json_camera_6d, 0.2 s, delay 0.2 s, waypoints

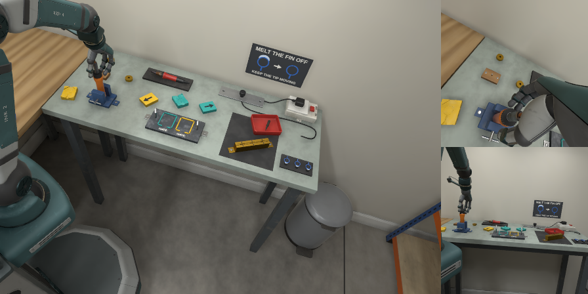R -427 -260 1040, -40 73 55, 40 -40 82, 42, tips 15 17 125, 24 73 125, 6 75 125. Base. Camera 860, 14 -60 -79
{"arm": {"position": [-0.427, -0.260, 1.040], "rotation": [-0.825, -0.550, 0.134, 0.403, -0.404, 0.821], "gripper": 0.042, "thumb": [0.015, 0.017, 0.125], "index": [0.024, 0.073, 0.125], "middle": [0.006, 0.075, 0.125]}, "base": [0.000, 0.000, 0.000]}

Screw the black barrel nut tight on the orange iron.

{"arm": {"position": [-0.429, -0.259, 1.041], "rotation": [-0.981, 0.180, -0.075, -0.179, -0.686, 0.705], "gripper": 0.027, "thumb": [0.016, 0.026, 0.123], "index": [0.023, 0.069, 0.124], "middle": [0.006, 0.070, 0.124]}, "base": [0.000, 0.000, 0.000]}
